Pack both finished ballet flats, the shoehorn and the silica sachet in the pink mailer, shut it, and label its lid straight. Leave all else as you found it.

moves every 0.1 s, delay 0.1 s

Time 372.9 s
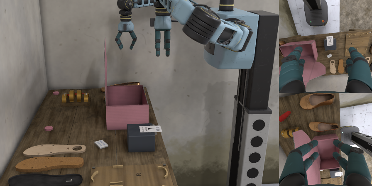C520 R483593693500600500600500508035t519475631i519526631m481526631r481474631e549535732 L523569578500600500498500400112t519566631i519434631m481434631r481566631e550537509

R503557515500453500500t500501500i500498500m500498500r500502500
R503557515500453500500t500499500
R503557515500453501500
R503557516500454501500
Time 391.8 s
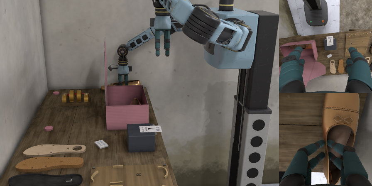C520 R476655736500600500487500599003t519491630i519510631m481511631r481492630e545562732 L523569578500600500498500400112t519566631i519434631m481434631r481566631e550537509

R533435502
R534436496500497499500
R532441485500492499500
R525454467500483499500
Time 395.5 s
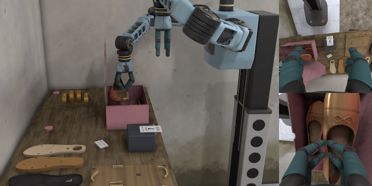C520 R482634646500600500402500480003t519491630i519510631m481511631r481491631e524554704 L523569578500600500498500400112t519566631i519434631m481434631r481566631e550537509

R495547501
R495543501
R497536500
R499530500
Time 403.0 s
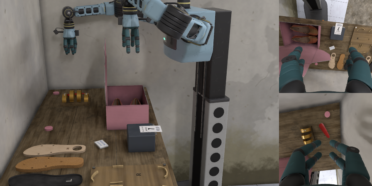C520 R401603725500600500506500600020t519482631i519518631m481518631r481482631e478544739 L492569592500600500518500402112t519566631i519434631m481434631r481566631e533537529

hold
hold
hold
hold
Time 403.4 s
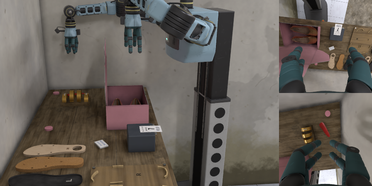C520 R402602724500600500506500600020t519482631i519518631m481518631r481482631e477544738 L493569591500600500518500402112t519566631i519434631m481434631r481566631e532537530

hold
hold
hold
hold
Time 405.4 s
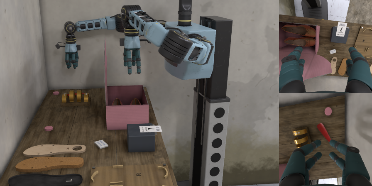C520 R402626724500600500506500600020t519482631i519518631m481518631r481482631e477568739 L493593591500600500518500402112t519566631i519434631m481434631r481566631e532561529

R502527500e499527498 L501528499e499527501
R502526500e499527498 L501527499e499527501
R501522500e499525497 L502523500e499525502
R501514499e499517497 L502514500e498517502
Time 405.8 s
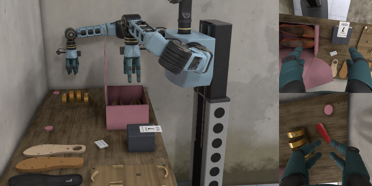C520 R402635724500600500506500600020t519482631i519518631m481518631r481482631e477577739 L493602591500600500518500402112t519566631i519434631m481434631r481566631e532570529

L502507500e499508501
hold
R502501500
hold
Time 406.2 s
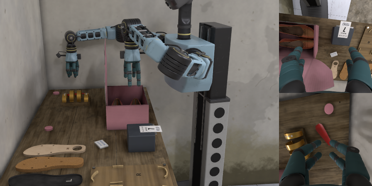C520 R402637724500600500506500600020t519482631i519518631m481518631r481482631e477579739 L493604591500600500518500402112t519566631i519434631m481434631r481566631e532572530

hold
R499508498500493500500t500494500i500506500m500506500r500494500
R497516497500487500500t500486500i500514500m500514500r500486500
R495522496500481500500
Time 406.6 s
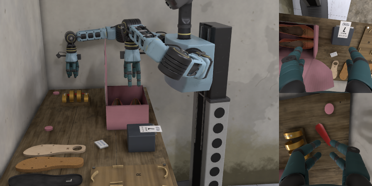C520 R401639724500600500500500600031t519476631i519523631m481523631r481477631e477580738 L493604591500600500518500402112t519566631i519434631m481434631r481566631e532572530

R495525495500479500500
R495525495500478500500
R494525495500478501500
R494525496501479501500
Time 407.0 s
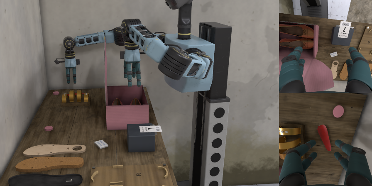C520 R399647722500600500475501597047t519468631i519532631m481532631r481468631e474584734 L493604591500600500518500402112t519566631i519434631m481434631r481566631e532572530

R495525496501480501500
R496524496501482500500
R497523496500486500500
R498522498500490500500
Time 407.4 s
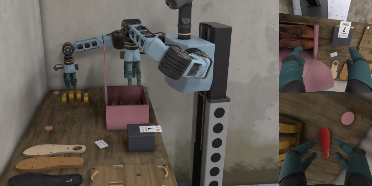C520 R397655721500600500455500589047t519468631i519532631m481532631r481468631e472588730 L493604591500600500518500402112t519566631i519434631m481434631r481566631e532572530

R499522499
R500521500
R501521499500499501500
R502520499
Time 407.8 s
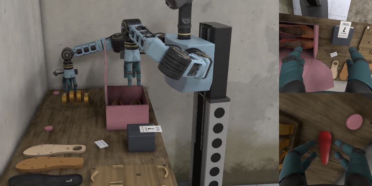C520 R396662721500600500451500587047t519468631i519532631m481532631r481468631e471592728 L493604591500600500518500402112t519566631i519434631m481434631r481566631e532572530

R502518500
R502513500
hold
hold
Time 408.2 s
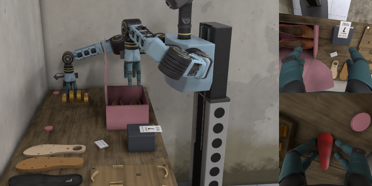C520 R396666721500600500450500587047t519468631i519532631m481532631r481468631e471594727 L493604591500600500518500402112t519566631i519434631m481434631r481566631e532572530

R501504500
hold
hold
Rt500505500i500495500m500495500r500505500
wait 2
Rt500505500i500495500m500495500r500505500
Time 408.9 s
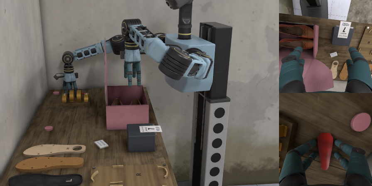C520 R396666721500600500450500587042t519471631i519530631m481531631r481470631e471594727 L493604591500600500518500402112t519566631i519434631m481434631r481566631e532572530

Rt500505500i500495500m500495500
Ri500495500m500495500
Rt500505500i500495500m500495500r500505500
Rt500499500i500499500m500495500
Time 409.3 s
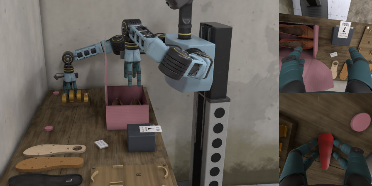C520 R396666721500600500450499587036t519475631i519527631m481527631r481473631e471594727 L493604591500600500518500402112t519566631i519434631m481434631r481566631e532572530

Rt500499500m500495500r500504500
Rm500495500r500504500
Rm500495500r500504500
Rr500505500
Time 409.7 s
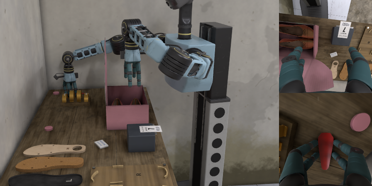C520 R396666721500600500450499587036t519475631i519527631m481525631r481476631e471594727 L493604591500600500518500402112t519566631i519434631m481434631r481566631e532572530

Rm500494500
Rr500502500
Rm500494500r500499500
hold
Rt500504499i500494498m500493498r500506498
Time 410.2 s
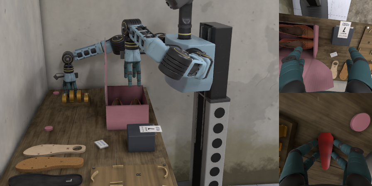C520 R396666721500600501450499587037t519474631i519527631m481523632r481476631e471594727 L493604591500600500518500402112t519566631i519434631m481434631r481566631e532572530

Rt500510498i500484496m500484495r500516496
Rt500516495i500476492m500476490r500524491
Rt500516495i500475492m500475490r500525491
Ri500476491m500478491r500523491
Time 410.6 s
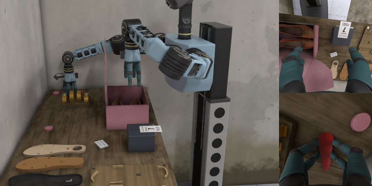C520 R396667721500600501450499587007t519487627i519511627m481508626r481492626e471595727 L493604591500600500518500402112t519566631i519434631m481434631r481566631e532572530

Rt500509498i500487495m500486495r500514495
Rt500506499i500492497
Rt500505499
Rm500486493r500514493
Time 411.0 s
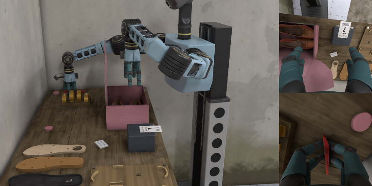C520 R396667721500600500450500587000t519491627i519506626m481507627r481493627e471595727 L493604591500600500518500402112t519566631i519434631m481434631r481566631e532572530

Ri500492496
R501497500
R501489500
R502477500500502500500
R504464501500506500500
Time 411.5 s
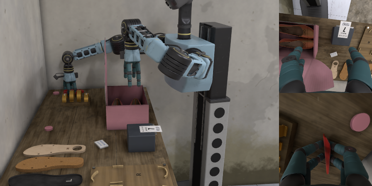C520 R396664721500600500451500587000t519491627i519506626m481507627r481493627e471593728 L493604591500600500518500402112t519566631i519434631m481434631r481566631e532572530

R507457503500514500500
R509454505499524500500
R511456506499531500500
R512458507499534500500
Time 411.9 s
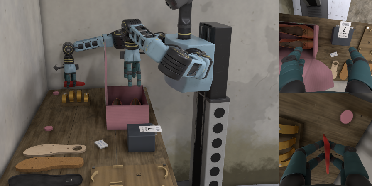C520 R398649722500600500471500596000t519491627i519506626m481507627r481493627e474585734 L493604591500600500518500402112t519566631i519434631m481434631r481566631e532572530

R512463506500531500500
R510470505500525500500
R507480503500517500500i500493497
R504490501m500485492
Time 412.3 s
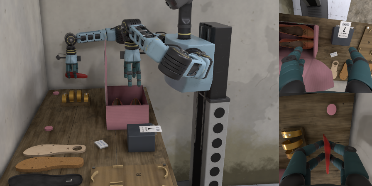C520 R401638724499600500502500600000t519491627i519506626m481507627r481493627e477581739 L493604591500600500518500402112t519566631i519434631m481434631r481566631e532572530

R503497500500504499500
Ri500492496
hold
hold
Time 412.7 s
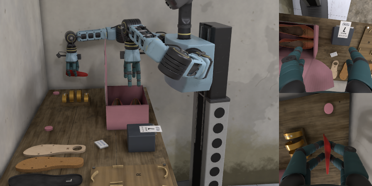C520 R402637724500600500506500600000t519491627i519506626m481507627r481493627e477580739 L493604591500600500518500402112t519566631i519434631m481434631r481566631e532572530

R501500500e498495496
R501496500e499492497 L501497500e499496501
R501490499e499487497 L501491500e499489501
R501482499e499481498 L501483500e499482501
R502475499e499475498 L501475499e499475501
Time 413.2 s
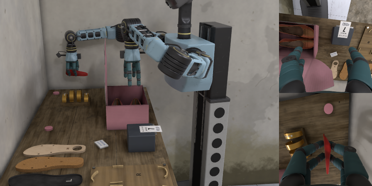C520 R402635724500600500506500600000t519491627i519506626m481507627r481493627e477577739 L493602591500600500518500402112t519566631i519434631m481434631r481566631e532569530

R502468500e499471498 L501469499e499471501
R502467500e499471498 L502468499e499470502
R501471500e499473498 L502472500e499472501
R501473499i500493497e499473497 L501474500e499472501
